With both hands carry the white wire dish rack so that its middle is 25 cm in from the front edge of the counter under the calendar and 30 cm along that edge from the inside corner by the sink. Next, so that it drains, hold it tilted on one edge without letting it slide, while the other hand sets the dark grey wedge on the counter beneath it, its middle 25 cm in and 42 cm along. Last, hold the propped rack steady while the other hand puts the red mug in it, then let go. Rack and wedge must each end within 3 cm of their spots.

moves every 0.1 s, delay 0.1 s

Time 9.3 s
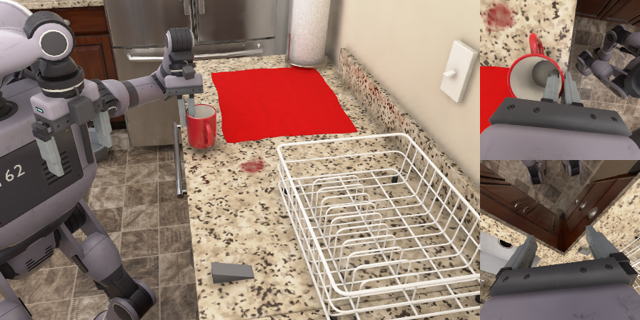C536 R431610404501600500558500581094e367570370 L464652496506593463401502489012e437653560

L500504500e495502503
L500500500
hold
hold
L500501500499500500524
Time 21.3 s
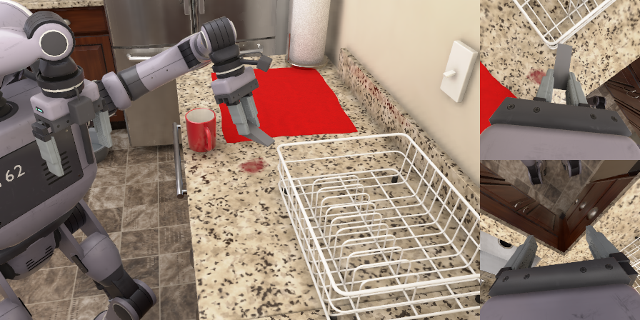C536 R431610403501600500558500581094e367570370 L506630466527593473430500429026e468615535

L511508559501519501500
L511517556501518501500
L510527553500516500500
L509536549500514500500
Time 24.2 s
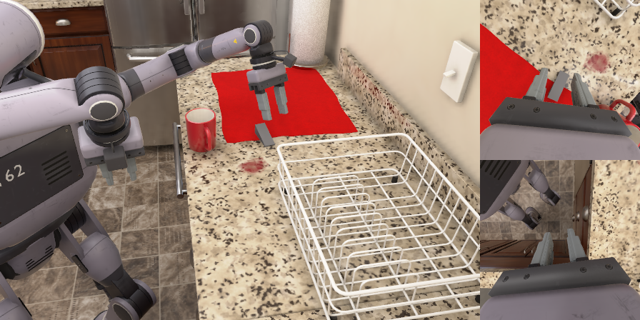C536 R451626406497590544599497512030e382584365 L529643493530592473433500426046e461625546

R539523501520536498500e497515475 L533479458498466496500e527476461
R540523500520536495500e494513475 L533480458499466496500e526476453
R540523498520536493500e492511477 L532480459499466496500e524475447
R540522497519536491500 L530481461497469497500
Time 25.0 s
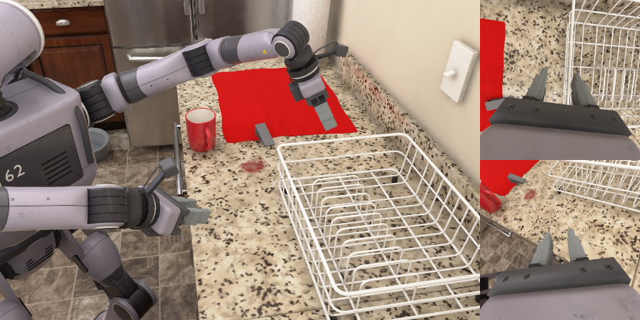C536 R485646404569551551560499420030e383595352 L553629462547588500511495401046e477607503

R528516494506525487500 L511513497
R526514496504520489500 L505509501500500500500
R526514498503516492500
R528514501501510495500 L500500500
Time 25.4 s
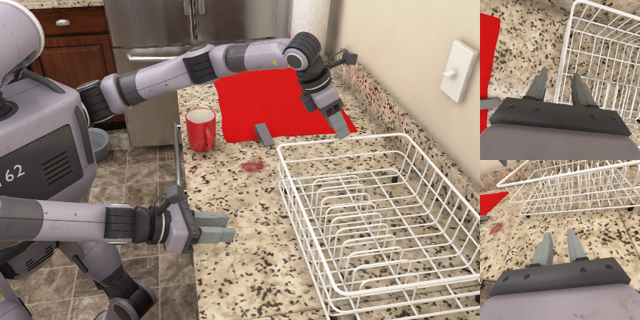C536 R498653401590533527529500404030e392602359 L557633460547588502516494402046e477609500

R529515504500505497500
R525513505
R517509505
R509504503
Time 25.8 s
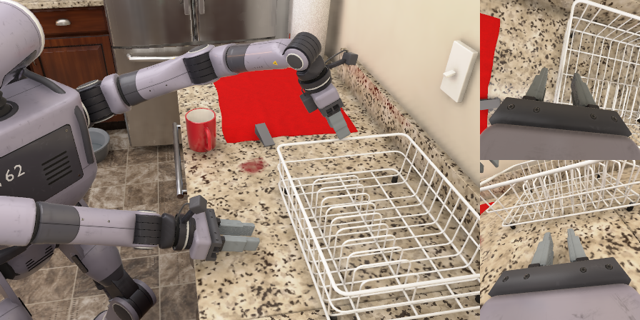C536 R510659403593530521522500402030e399611366 L557633460547588502516494401046e477609500

hold
hold
hold
L508504499
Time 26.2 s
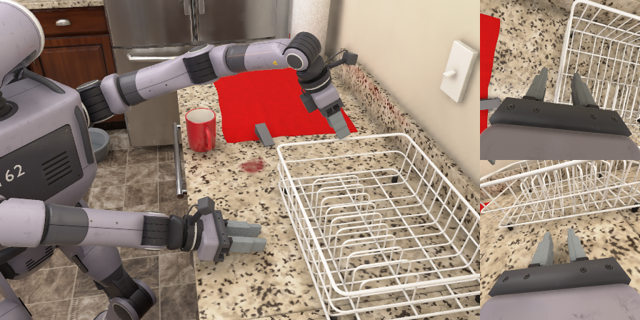C536 R510660403593530521522500402030e399611366 L557633460547588502516494401046e477609500

L516509498
L517516499
L514520500
L513522501
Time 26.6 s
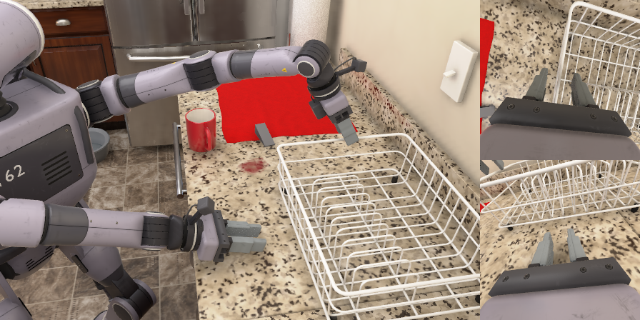C536 R510660403593530521522500402030e399611366 L564640460547588502516494402046e478611493

L512522500
L510520500
L509516501
L505509500
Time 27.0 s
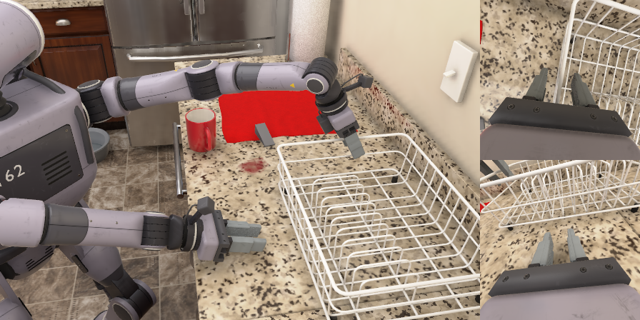C536 R510660403593530521522500402030e399611366 L568648460547588502516494402046e479615489

hold
hold
L500500501
R500500500 L500500501500500500460
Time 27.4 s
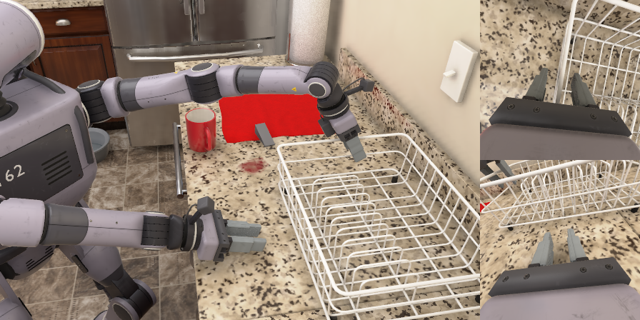C536 R510660403593530521522500402030e399611366 L569648460547588502516494402046e479616488

L500500500500500500460
L500500500500500500460
hold
L500500500500500500484
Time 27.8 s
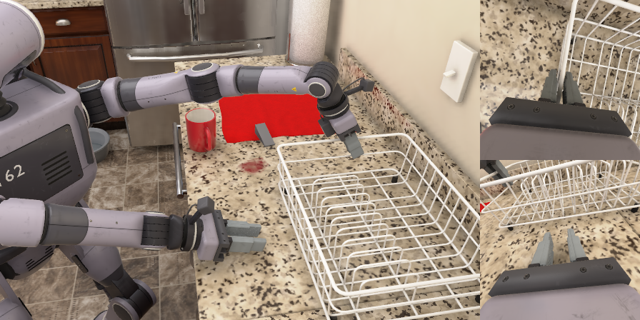C536 R510660403593530521522500402030e399611366 L569648460547588502516494402009e479616489

hold
hold
hold
hold
hold
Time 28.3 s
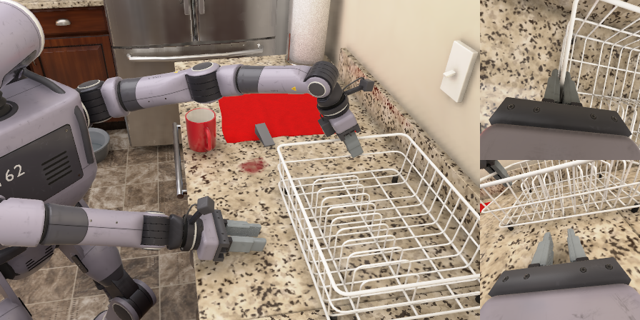C536 R510660403593530521522500402030e399611366 L569648460547588501516493402009e479616489

hold
L500493498502499501500
L499486496504499501500
L494484495504497501500
L491485495503496500500
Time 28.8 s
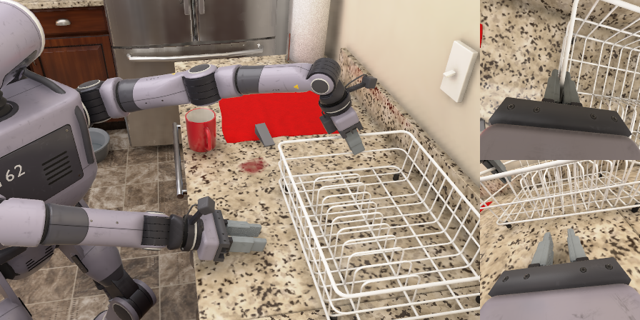C536 R510660403593530521522500402030e399611366 L568644458546588506517497402009e477613481

L488486496502495500500
L485487495502494500500
L483487494502494500500
L482485494502494500500
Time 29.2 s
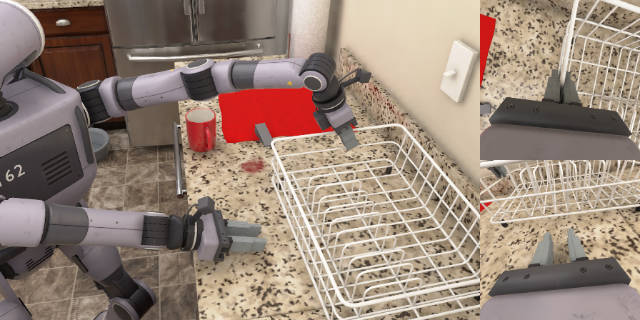C536 R510660403593530521522500402030e399611366 L561639456544589514525502403009e477610485

L482485493502493500500
L483486493502493500500
L484487492502494500500
L486488494501495500500
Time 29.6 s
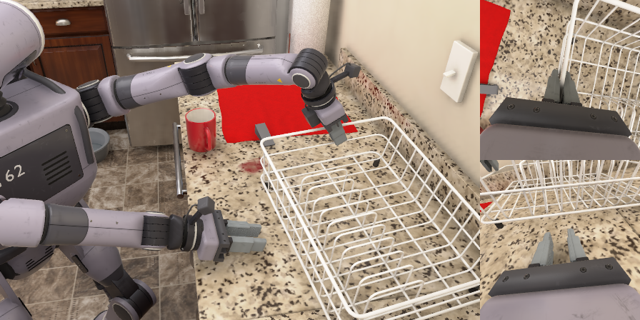C536 R510660403593530521522500402030e399611366 L553634454541588522533508406009e476607483

L491492496500496499500
hold
hold
hold
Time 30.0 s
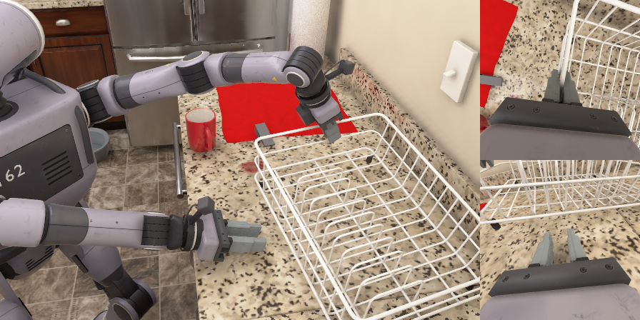C536 R510660403593530521522500402030e399611366 L552633453541588523535509407009e476606483

hold
hold
L501498498
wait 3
Re499509492
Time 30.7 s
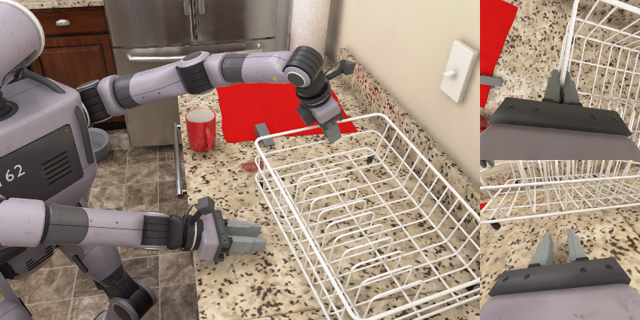C536 R510660403593530521522500402030e399611366 L552633453541588523535509407009e475606483

Re499514488
R500500500e499516488
Re499517489
Re498518489
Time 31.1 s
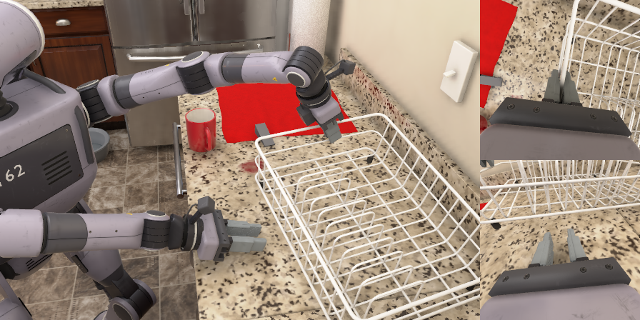C536 R511660404593530520521500402030e399618361 L552633453541588523535509407009e476606483

R500500500500500499500e497518490
Re497519491
Re498522492
R499499500e498521493
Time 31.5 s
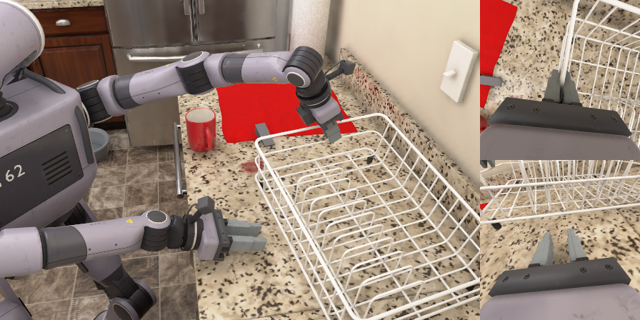C536 R511660403593529520521500402030e398626357 L552633453541588523535508407009e475606483

R499499500e498522494
R500499500500499499500e498525496
Re498528498
R506500498503501500500e501521504
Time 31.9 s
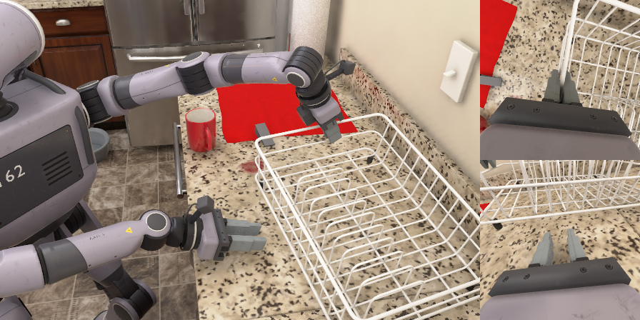C536 R510660403593529521522500402030e397637355 L552633453541588523535509407009e475606483

R513502496506503501500e505512511
R517502497507504501500
R518502498506503501500
R518502500504502501500
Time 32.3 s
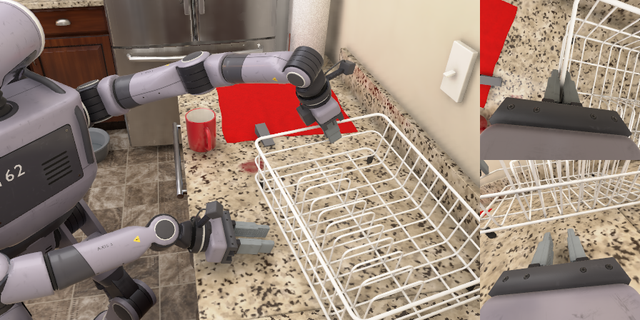C536 R517661402594529519517510402030e400640362 L552633453541588523535509407009e476606483

R516500502
R514500503500500500500
R513500502
R509496501
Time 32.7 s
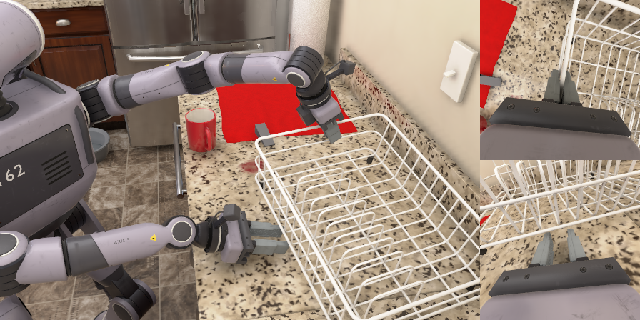C536 R523661403594530519517511402030e404636371 L552633453541588523535508407009e476606483

R503493500
R500493500499500500500 L500499500498499498500
R500493500498499499500 L499501501495500497500
R500493502497499498500 L499503503494500496500
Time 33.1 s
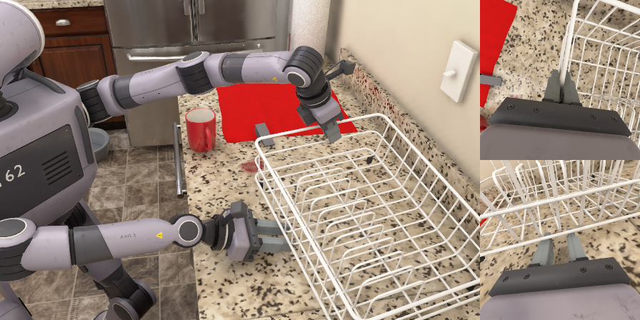C536 R525660403593530519517509402030e404634372 L552633453541589522536507407010e476607485

R499494502496499499500 L499503502493501496500
R499495502496498499500 L498502501493501496500
R499495502496498498500 L498502501492501496500
R499495502496499498500 L498502500492502496500
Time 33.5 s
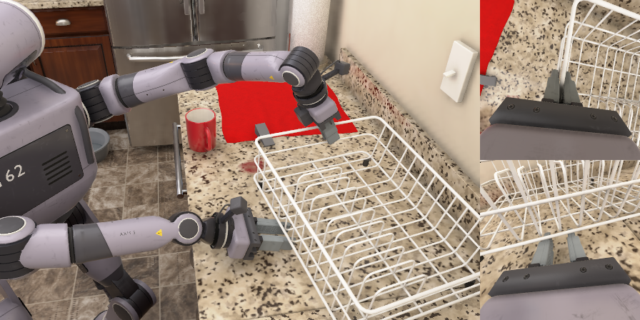C536 R525659403594530519519504402030e404633372 L551635455543589517537500407010e477608494

R499496502496499499500e500501500 L498503500492503496500
R500495502496498499500 L498503501492503496500
R500495502496498499500 L498502500492502495500
R499496502497498499500 L498500499
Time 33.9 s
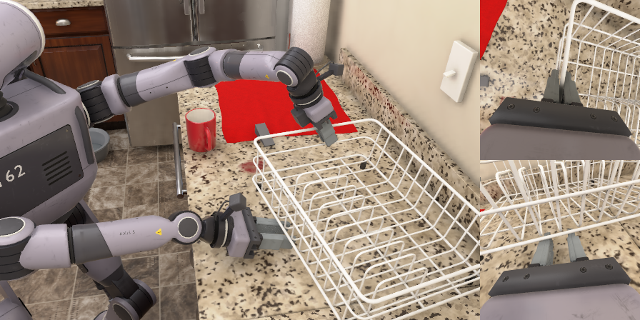C536 R525658403594530519521498402030e404632372 L551638456545589510537491408011e478610501

L498498498496503497500
hold
hold
R495497507499499501500 L497496502
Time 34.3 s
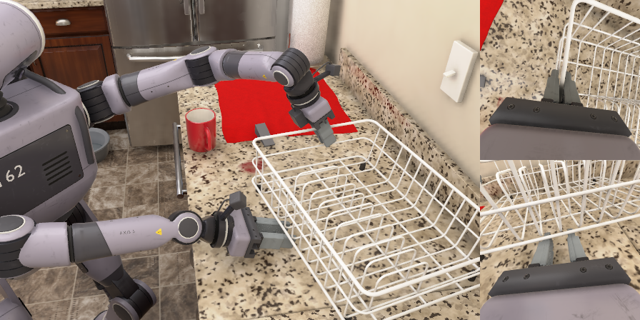C536 R525658403593530520522496402030e404632372 L550638457546588508537489408011e478611503

R489498514499498503500 L493496509497504498500
R485498521501496502500 L490495515496505498500
R483498523502495500500 L488495519496505498500
R481498525502495500500 L486495522496505498500
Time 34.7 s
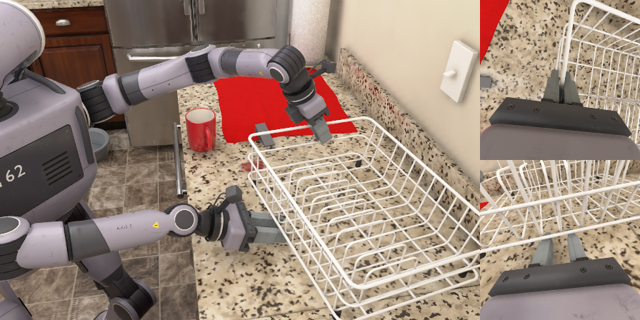C536 R520658410592532523525497403030e403632368 L547638462547588507535489407011e477612512

R480497528503495499500 L485495525495505499500
R479497528503495499500 L484495525495506499500
R479499527503495500500 L484495524495506500500
R479498527503494500500 L484494524493506500500
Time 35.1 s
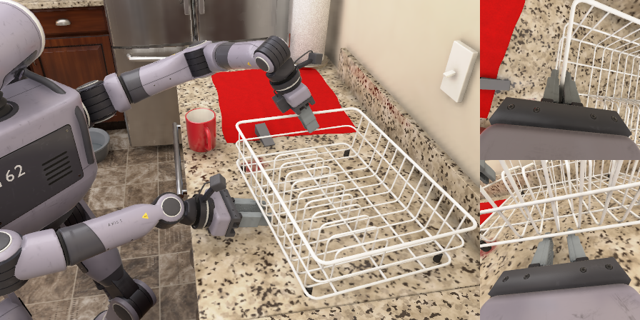C536 R512658422590531531532501405030e401636364 L541637473548588505530489405011e473615525

R479499529502494500500 L484494525492507500500e485507533
R479499528502494500500 L484495524492506500500
R480500526503494501500 L484495522492506501500
R483502522502495502500 L486497519493506502500
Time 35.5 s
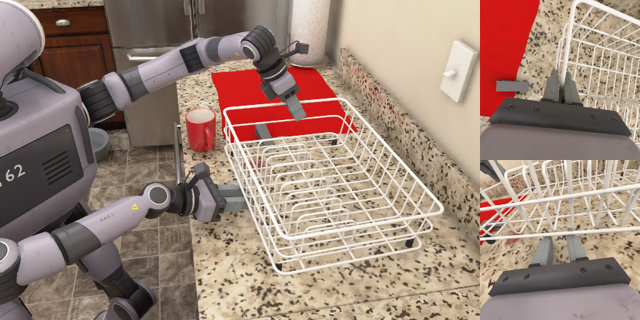C536 R502657434587529540541505409030e401638363 L535636485549587501525487404012e467618537

R485505519501496502500 L489500516493505503500
R490508512501498503500 L493505510492504503500
R496509505500499504500 L496508504492504503500
R498509502499500504500 L499509500
